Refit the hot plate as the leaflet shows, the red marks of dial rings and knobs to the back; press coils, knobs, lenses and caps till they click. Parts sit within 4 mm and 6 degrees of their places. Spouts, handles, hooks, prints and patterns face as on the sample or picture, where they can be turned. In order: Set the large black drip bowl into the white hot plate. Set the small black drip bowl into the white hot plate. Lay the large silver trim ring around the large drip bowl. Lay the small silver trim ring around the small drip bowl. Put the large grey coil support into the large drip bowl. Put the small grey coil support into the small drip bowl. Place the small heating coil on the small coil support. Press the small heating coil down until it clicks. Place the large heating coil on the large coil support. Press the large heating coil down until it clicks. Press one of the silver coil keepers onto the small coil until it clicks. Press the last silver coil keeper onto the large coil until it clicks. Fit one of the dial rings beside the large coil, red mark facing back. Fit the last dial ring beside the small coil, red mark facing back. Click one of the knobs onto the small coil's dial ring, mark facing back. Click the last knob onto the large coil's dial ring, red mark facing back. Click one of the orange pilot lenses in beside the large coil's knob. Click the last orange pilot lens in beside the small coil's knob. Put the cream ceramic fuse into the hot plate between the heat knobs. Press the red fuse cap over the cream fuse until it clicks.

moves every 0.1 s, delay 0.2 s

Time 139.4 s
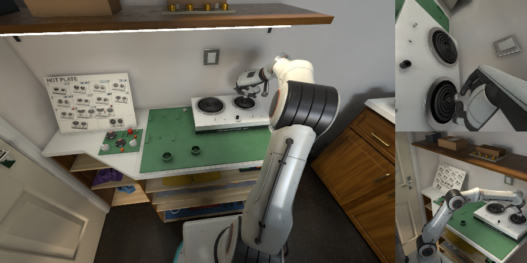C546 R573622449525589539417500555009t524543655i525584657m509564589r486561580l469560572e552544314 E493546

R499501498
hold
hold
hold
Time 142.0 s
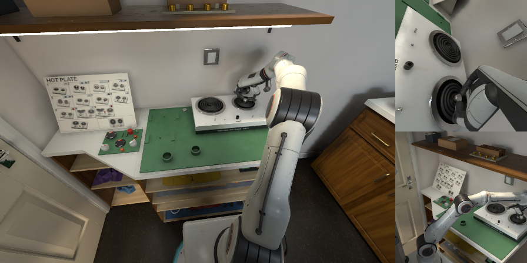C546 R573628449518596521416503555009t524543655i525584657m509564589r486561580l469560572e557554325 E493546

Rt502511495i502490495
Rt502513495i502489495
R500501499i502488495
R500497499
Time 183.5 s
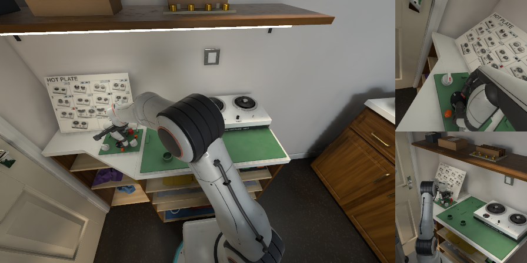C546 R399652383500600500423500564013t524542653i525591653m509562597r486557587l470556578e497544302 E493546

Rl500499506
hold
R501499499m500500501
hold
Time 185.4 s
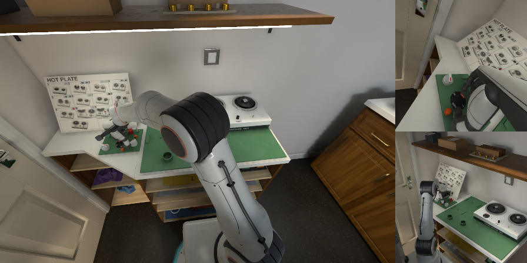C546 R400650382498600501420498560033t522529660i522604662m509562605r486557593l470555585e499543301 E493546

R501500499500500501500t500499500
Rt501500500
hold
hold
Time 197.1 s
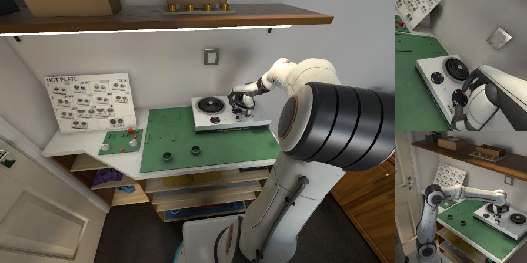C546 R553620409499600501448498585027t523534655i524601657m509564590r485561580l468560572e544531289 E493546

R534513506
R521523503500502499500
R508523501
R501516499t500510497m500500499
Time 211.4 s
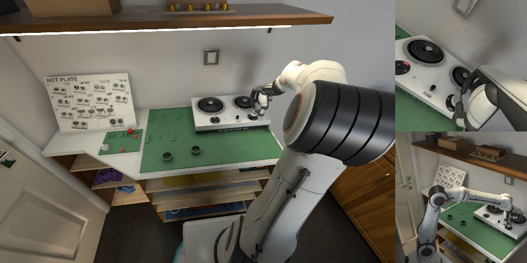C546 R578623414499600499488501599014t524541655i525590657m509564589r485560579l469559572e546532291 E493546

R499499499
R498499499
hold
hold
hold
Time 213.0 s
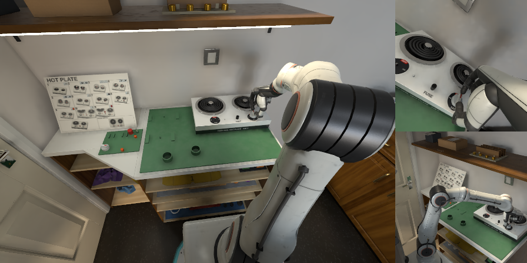C546 R578627414500600496492504600014t524541655i525590657m509564589r485560579l469559572e546532293 E493546

R500500499
hold
hold
hold
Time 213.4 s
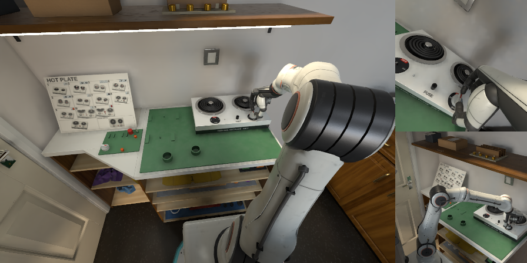C546 R578627414500600496492504600014t524541655i525590657m509564589r485560579l469559572e546533293 E493546

R500502499t502518492i502484492m500500501r500501500
R500504499t503521491i503481491
R500507499t503522490i504479490
R500510499
R499513499m500500499
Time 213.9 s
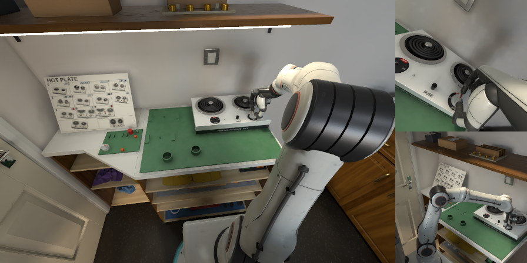C546 R578628414500600496492504600014t525541655i525590657m509564589r486561579l469559572e546533293 E493546

R499515498
R499516498
hold
R499515498t501522492
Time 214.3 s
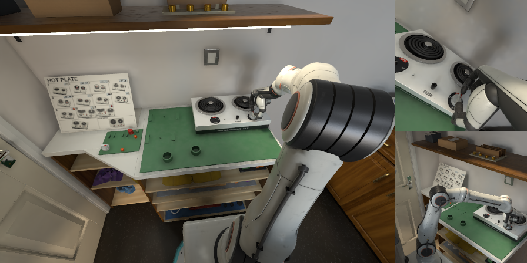C546 R578628415500600497492503600015t525541654i526589656m509564589r486561580l469559572e547533294 E493546

hold
hold
R499503499499500500500
R499505498499500501500t501521493i502481492
R499502498
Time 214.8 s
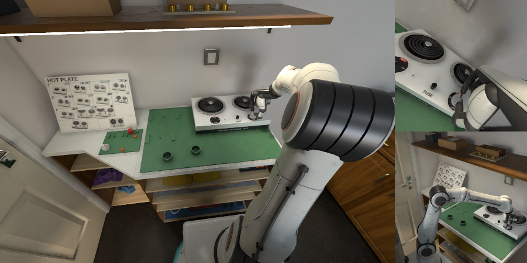C546 R578628415500600497492503600015t525540654i526589656m509564589r486561580l469559572e547533294 E493546

R500499498t502520492i503483492
R500499498t502519492
hold
hold
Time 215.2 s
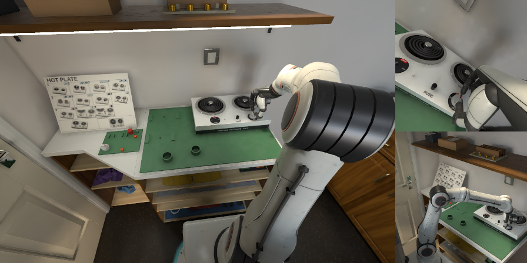C546 R578628414499600496492504600014t524541655i525589657m509564589r486561580l469559572e546532293 E493546

R500498498
R500497498
R500496498
hold
hold
hold
R500499499
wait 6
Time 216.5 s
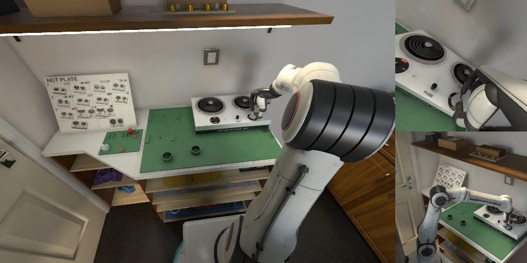C546 R578628414499600496492504600014t524541656i525589657m509564589r486561580l469559572e546533293 E493546

hold
Rt501513495i502488495
R500497499t500504499i500496499
R500496498t500499500i500501500
R500496498t500498500i500502500
Rt500497500i500502500r501500500l499500500
Rt500496500i500505500m500499503r501499502l499499502
Rt500497499m500499508r500499505l500498505
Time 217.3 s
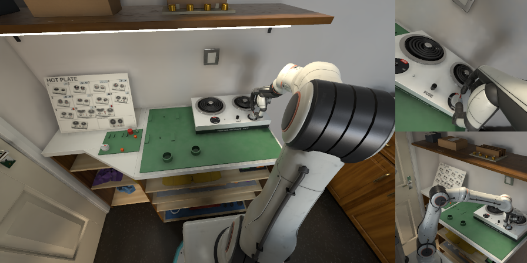C546 R578627414499600496492504600015t524541656i525590657m509564589r486561580l469559572e546532292 E493546

Rt500499499m500500510r499498505l502496506
Rm500500509r499498510l501499505
Rm500499508l501500505
Rm500499506r500499507l501501504
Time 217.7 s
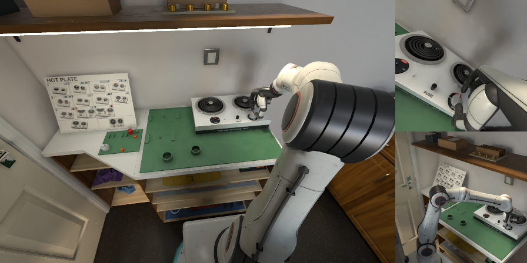C546 R578627414499600496492504600020t524537655i525595657m509563598r486559585l469556578e546532292 E493546

hold
R500497499l500500502
R500490499l500499502
R497483499
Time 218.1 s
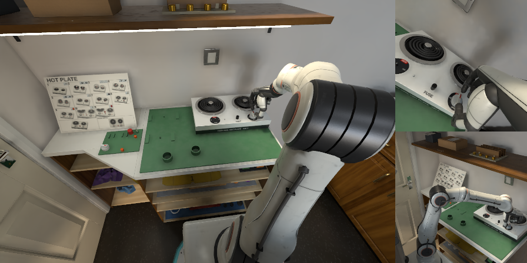C546 R578627414499600496492504600020t524537655i525595657m509562605r486557593l470557582e546532293 E493546

R489476497l501499501
R479475495500501500500t500504500i500496500
R464485491t500505500i500494500
R452498489500501500500t500505500
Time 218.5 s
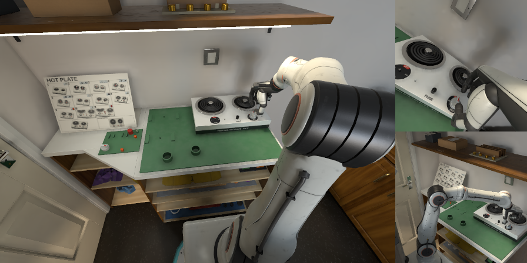C546 R574619413499600496492504600020t524537655i525595657m509562605r486557593l470555584e545532290 E493546

R447504488500502500500i500495500
R447504488500502500500t500502500
R447505488500502500500t500502500i500498499
R448505488t500503500
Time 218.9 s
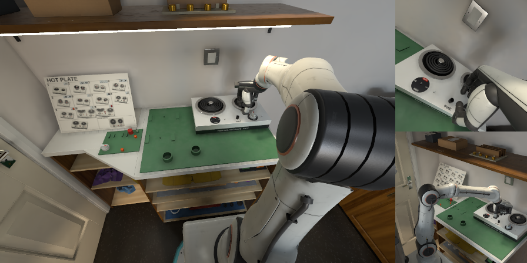C546 R554618409500600497495503600011t524543655i525588657m509562605r486557593l470555584e539529282 E493546

R448505488500501501500t500500499i500498499
R449504488500502501500t501503498i501495498m500500497r500500497l500501498
R448504488t500501500i500499500m500500501r500500501l500500501
R448504488500501501500i500501501r500500501
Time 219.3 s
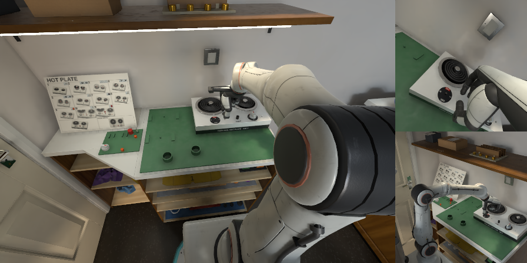C546 R532621404500600497498503600008t524545654i525587656m509562605r486557593l470555584e535528274 E493546

R448505488500502501500
R448505488501502501500
R449505488500502501500
R448505488500502501500
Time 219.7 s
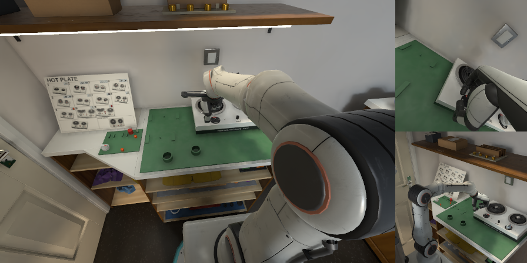C546 R512622400500600497500503600007t525546654i525587657m509562605r486557594l469555585e534528271 E493546

R448505489
R448505488500501501500
R448505488500502501500
R449505488500502501500
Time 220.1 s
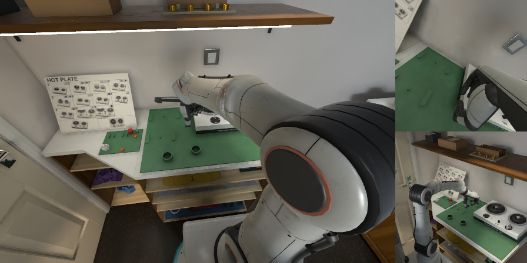C546 R486625395501600498503502600007t525546655i525587657m509562606r486557594l469555585e532528273 E493546

R449505488
R449505488500501501500
R449505488500502501500
R449505488500502501500
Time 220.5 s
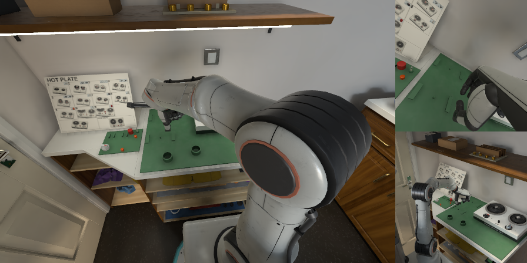C546 R463627390501600499506501600007t525546655i525587657m509562606r486557594l469555585e526529279 E493546

R449505488500502501500
R449505488
R450504488500501501500
R450504488500501501500
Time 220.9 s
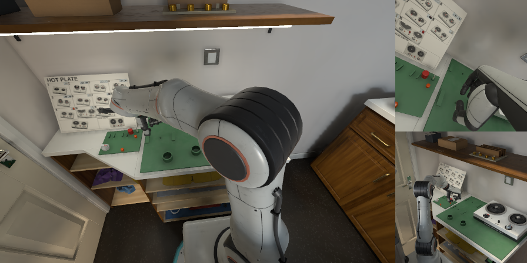C546 R441630385501600499510501600007t525546655i525587657m509562606r486557594l469555585e516532285 E493546

R449505488500502501500
R449505489
R449504489500501501500
R449504488500502501500
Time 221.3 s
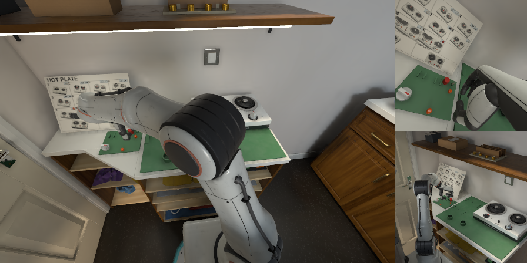C546 R421632381501600499512501599007t525546655i525587657m509562606r486557594l469555585e502537290 E493546

R449505488
R452506489501501501500
R461510491501501501500
R471514492500501501500
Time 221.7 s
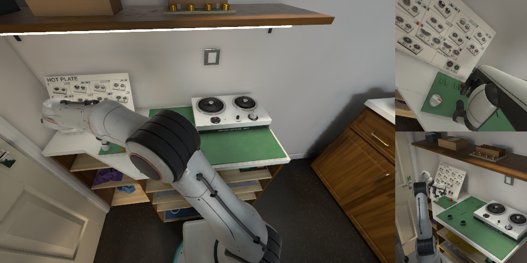C546 R398634376501600499515501599007t525546655i525587657m509562606r486557594l469555585e486548294 E493546

R485515496
R495512499
hold
R502501499
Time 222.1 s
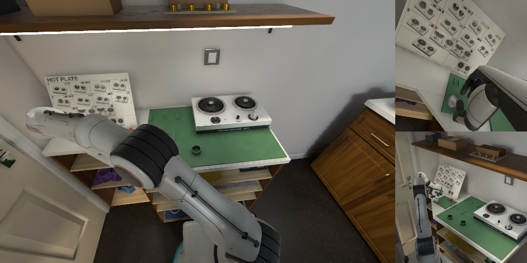C546 R385641373501600499516500599007t525546655i525587657m509562606r486557594l469555585e476557296 E493546

hold
hold
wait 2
R502499500
R503498500
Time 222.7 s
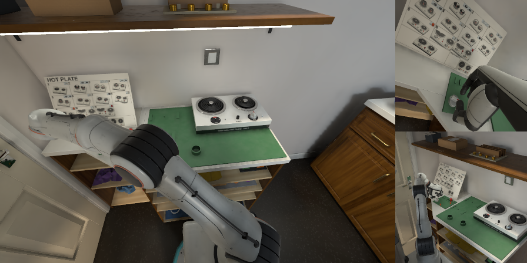C546 R385642373500600499516500599007t525546655i525587657m509562606r486557594l469555585e476557296 E493546

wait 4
R501499499
hold
hold
R499504500
R497509501
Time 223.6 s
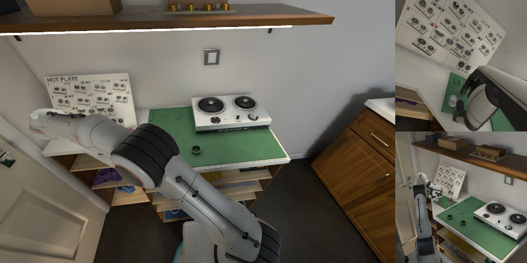C546 R385642373500600499516501599007t525546655i525587657m509562606r486557594l469555585e476557296 E493546

R497512501
R499511501501500501500
R501509500
R501508499
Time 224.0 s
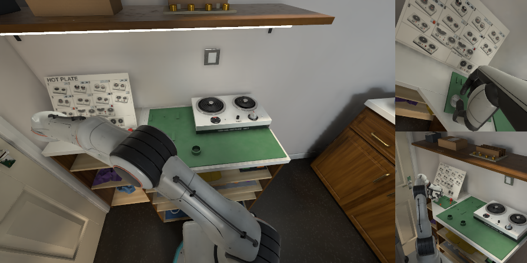C546 R384645374500600499516501599007t525546655i525587657m509562606r486557594l469555585e475559296 E493546

R501505499
hold
hold
Rt500503500i500497500
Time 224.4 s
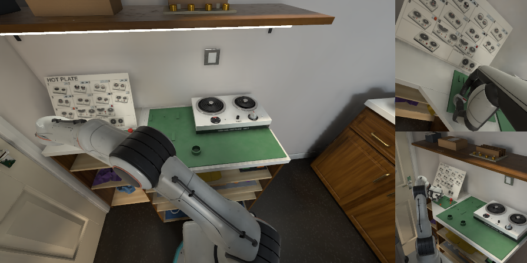C546 R384649374500600500516500599007t525546655i525586657m509562606r486557594l469555585e474559296 E493546

Rt500505500i500495500
hold
Rt500499500i501495500
Ri501495500
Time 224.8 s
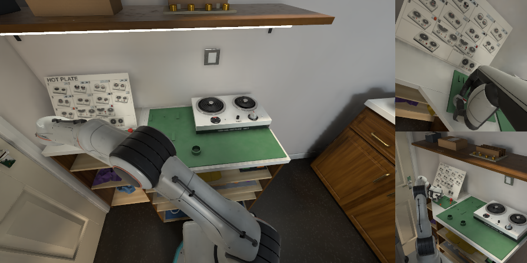C546 R384649374500600500516500599002t525549655i525583657m509562606r486557594l469555585e474559296 E493546

Ri501495500
Ri500495500
Ri500495500
Rt500503499i500499499m499500499r500500499l501500499
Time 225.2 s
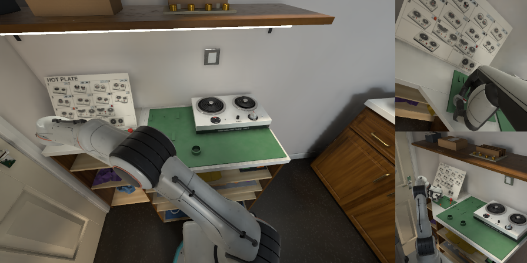C546 R384649374500600500516500599001t524548655i527578657m509562606r486557594l469555585e474559296 E493546

Rt500506498i500498498m500500496r500500496l501501496
Rt501508497i501497497m500499495
Rm500500495r500500496l501501496
Rt501506498i501495498m500500495r500500496l501501496
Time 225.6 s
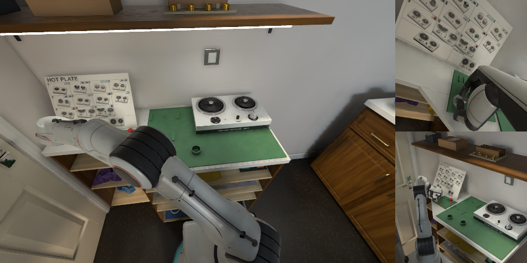C546 R384649374500600500516500599000t524549654i526576656m509562603r486557591l470556582e474559296 E493546

Rm500500495r500500496
Rm500500496r500501496l500501497
R501497500m500500496r500501496l500501497
R501491500m500500496r500501496l500501497
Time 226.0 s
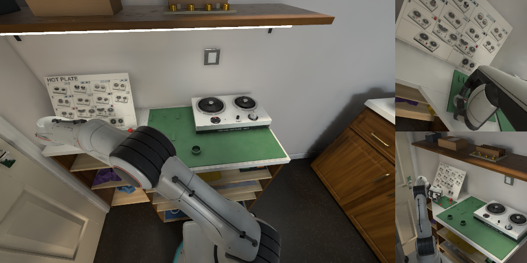C546 R384649374500600500516500599000t524550654i527576656m509562597r486557587l470557578e474559296 E493546

R503483500500499500500m500500496r500501496l500501497
R511476501500496500500
R522474504500492500500m500501497r499502498l500501498
R535480508500488500500
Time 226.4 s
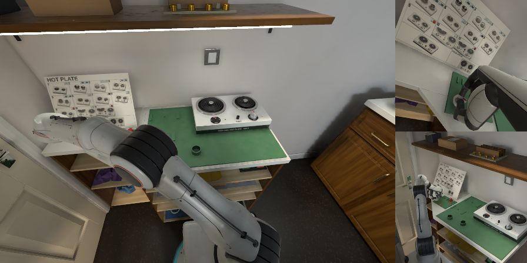C546 R384646374500600500516500599000t524550654i527576656m509562592r486558582l470558574e475558296 E493546

R545487511500484500500m500502498r499502498
R551491511499482500500
R551491511499482501500
R550491512500482501500
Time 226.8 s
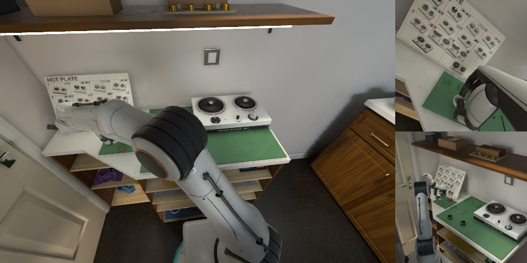C546 R400638378500600500494500600000t524550654i527576656m509563589r486560580l469560573e490545294 E493546

R551491512500481500500
R549491511500482500500
R547492511500484500500
R543492511500485500500
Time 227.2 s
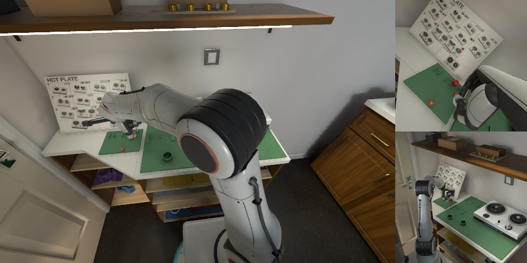C546 R419635383499600500470500595000t524550654i527576656m509564589r485560579l469560572e508535290 E493546

R540493510500486500500
R537494508500487500500
R536494508499487500500
R536494508499487499500
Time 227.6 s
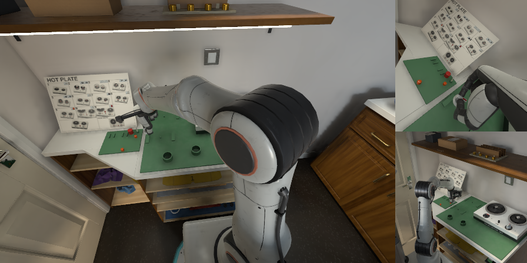C546 R439632388499600500446500584000t524550654i527576656m509564589r485560579l469560572e520531286 E493546

R536494508500487499500
R538495508500486500500
R540494509499485500500
R544493510499484500500
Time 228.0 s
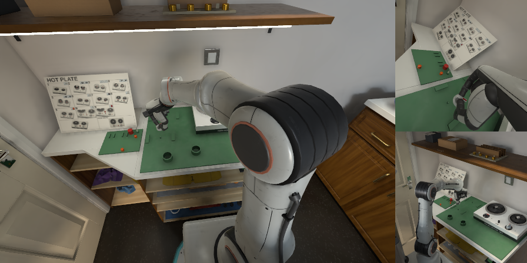C546 R454629391500600500431500572000t524550654i527576656m509564589r485560579l469560572e525530285 E493546

R547492511499482500500
R550492512499481500500
R551492512499481499500
R551493512499481499500
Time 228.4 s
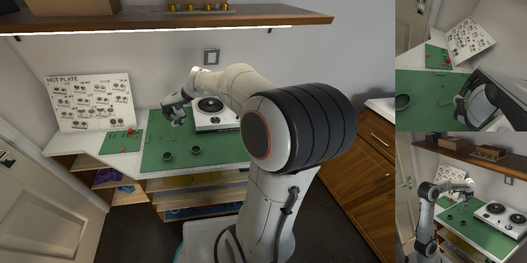C546 R473626396499600499415499552000t524550654i527576656m509564589r485560579l469560572e529530287 E493546

R551493512499481499500
R551493512499481499500
R551493512498481499500
R551493512498481498500
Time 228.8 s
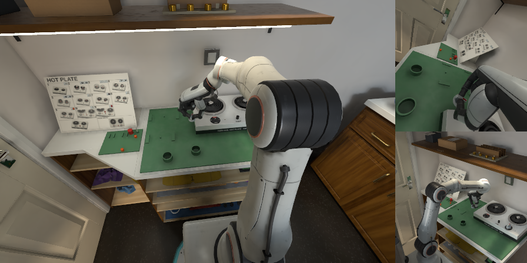C546 R492623401498600500404499530000t524550654i527576656m509564589r485560579l469560572e533533296 E493546

R550494511498482498500
R542499509498484499500
R533507507498488499500
R521513504498492498500
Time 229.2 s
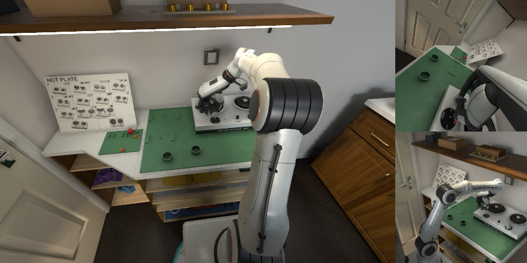C546 R514620406499600500400499502000t524550654i527576656m509564589r485560579l469560572e539539309 E493546

R511515501499496498500
R502511499
R500505498
hold
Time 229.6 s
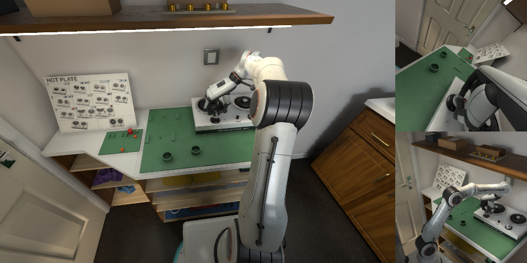C546 R524625408499600499401499489000t524550654i527576656m509564589r485560579l469560572e542544317 E493546

hold
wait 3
R499499499
hold
hold
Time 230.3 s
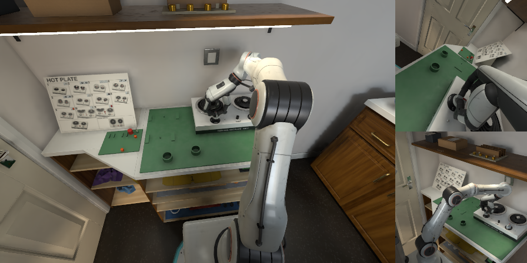C546 R524626408500600498401499489000t524550654i527576656m509564589r485560579l469560572e542544317 E493546

hold
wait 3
R500502499499503502500
R500504499498505504500
R501505499499504503500
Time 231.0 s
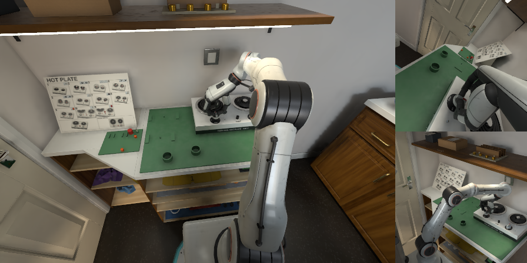C546 R524626408500600498401499489000t524550654i527576656m509564589r485560579l469560572e542544317 E493546

R501506499500502502500
R500507499
R500507499
R500504499
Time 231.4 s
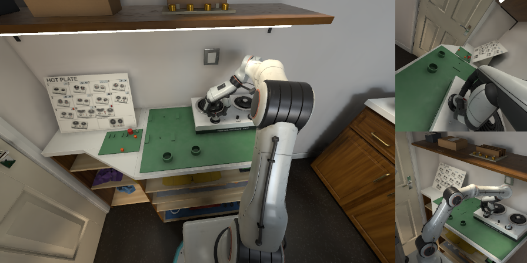C546 R523628408496600497400496494000t524550654i527576656m509564589r485560579l469560572e543544317 E493546

hold
hold
R500502499
R500504499
R500507499
